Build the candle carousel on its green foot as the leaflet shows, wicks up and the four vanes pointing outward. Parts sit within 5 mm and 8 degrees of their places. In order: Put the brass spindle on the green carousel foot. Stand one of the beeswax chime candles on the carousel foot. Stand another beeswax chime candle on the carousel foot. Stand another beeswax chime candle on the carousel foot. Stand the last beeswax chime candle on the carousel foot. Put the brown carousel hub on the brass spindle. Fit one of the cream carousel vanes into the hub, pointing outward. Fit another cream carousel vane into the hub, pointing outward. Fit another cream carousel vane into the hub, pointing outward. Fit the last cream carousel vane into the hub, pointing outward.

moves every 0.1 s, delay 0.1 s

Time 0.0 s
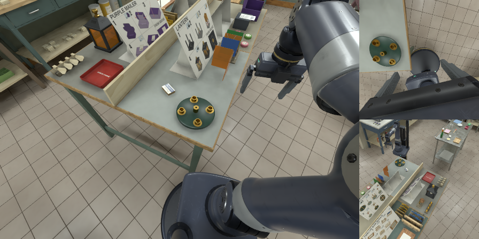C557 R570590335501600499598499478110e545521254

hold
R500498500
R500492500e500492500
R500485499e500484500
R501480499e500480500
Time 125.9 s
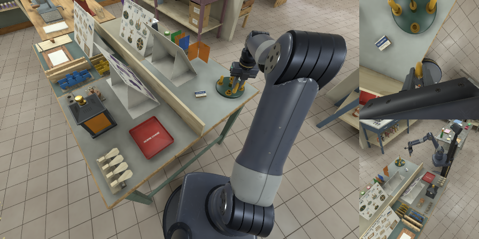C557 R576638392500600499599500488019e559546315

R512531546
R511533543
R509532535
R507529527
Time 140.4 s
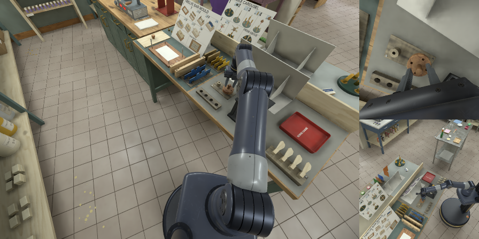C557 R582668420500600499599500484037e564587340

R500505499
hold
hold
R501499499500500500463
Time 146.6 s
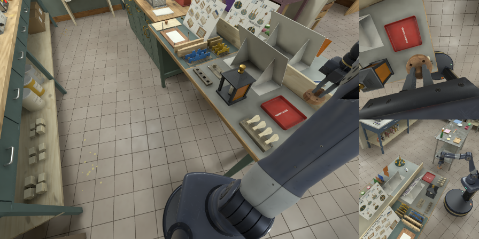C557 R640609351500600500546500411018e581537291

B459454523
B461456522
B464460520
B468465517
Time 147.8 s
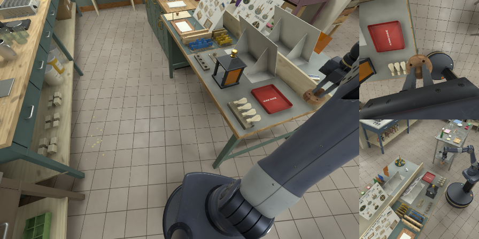C557 R641609351500600500546500411018e581537291

B506482504
B508477506
B510473507
B512468508
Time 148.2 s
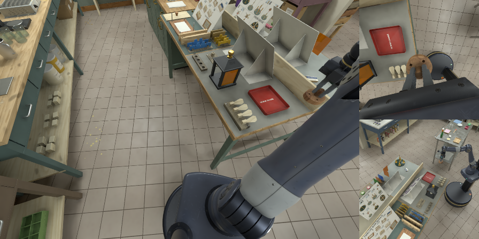C557 R641609351500600500546500411018e581537291

B513464509
B515458511
B516455512
B518451513
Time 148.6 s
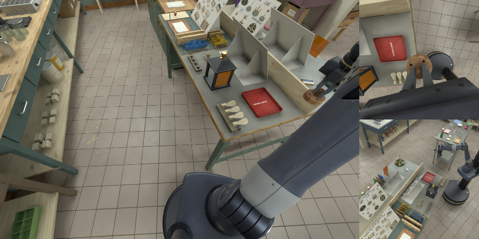C557 R641609351500600500546500411018e581537291

B519448513
B521443515
B522441515
B522439515
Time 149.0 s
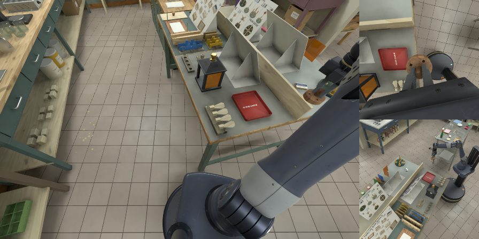C557 R640609351500600500546500411018e581537291

B522437516
B524435517
B525433518
B525433518
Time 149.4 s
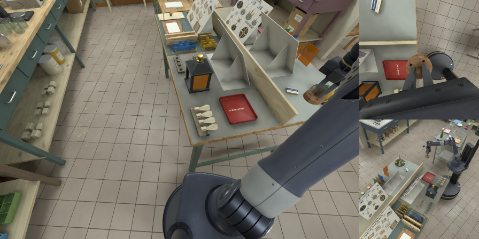C557 R640609351500600500546500411018e581537291

R499499499 B525431518
B525430517
B525432517
B525432518
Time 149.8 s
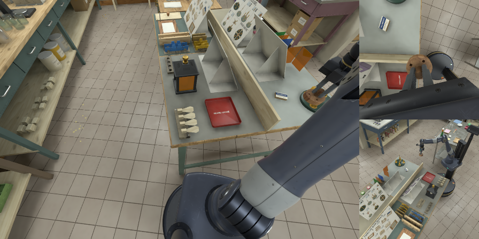C557 R640609351500600500546500411018e581537291

B525433518
B524435517
B523437516
B522439515
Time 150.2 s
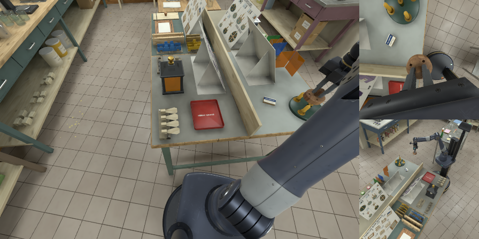C557 R640609351500600500546500411018e581537291

B522439516
B521444515
B520445514
B518450512
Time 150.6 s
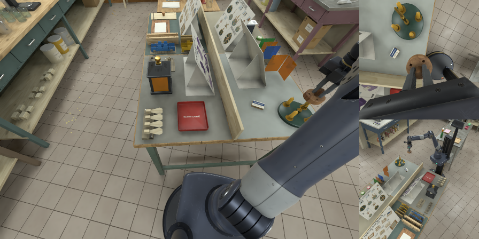C557 R640609351500600500546500411018e581537290

B517453512
B515457511
B514461510
B512466509
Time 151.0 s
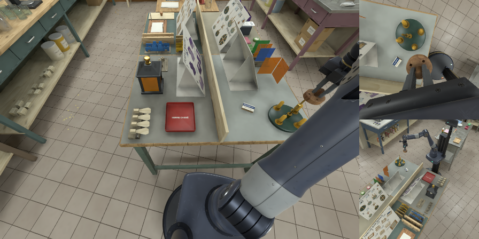C557 R640609351500600500546500411018e581537291

B510471508
B509476506
B507480505
B505486504
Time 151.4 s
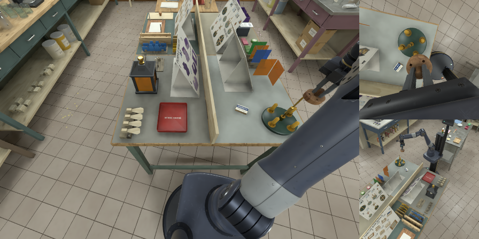C557 R640609351500600500546500411018e581537290

B503491502
hold
hold
hold
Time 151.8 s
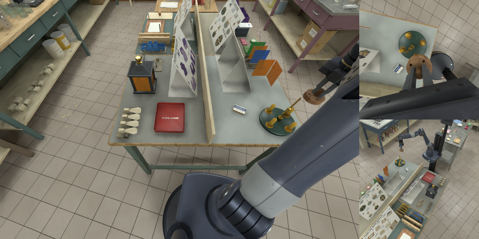C557 R640609351500600500546500411018e581537291

hold
hold
R503497508
R506496518
R509504526500499500500
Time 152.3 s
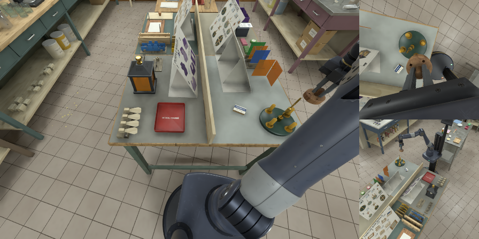C557 R641608353500600500546500411018e583539294

R510512527500499500500
R507515520
R504513509500500500500
R501507502
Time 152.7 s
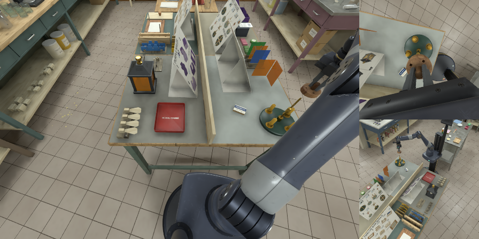C557 R645613363499600500547500412018e588546301

hold
hold
hold
hold
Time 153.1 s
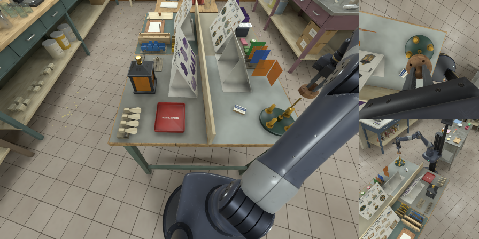C557 R645615363499600500547500412018e588547301

hold
R500503499
R500507498
R500508498
R500505499
R499506499
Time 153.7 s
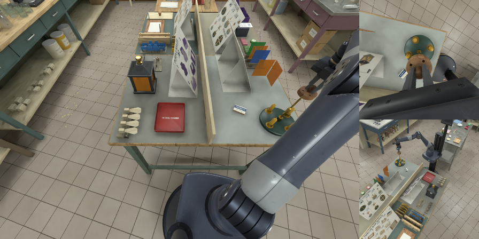C557 R645618363499600500547500412018e588547301

R499507499
R500505499
hold
hold
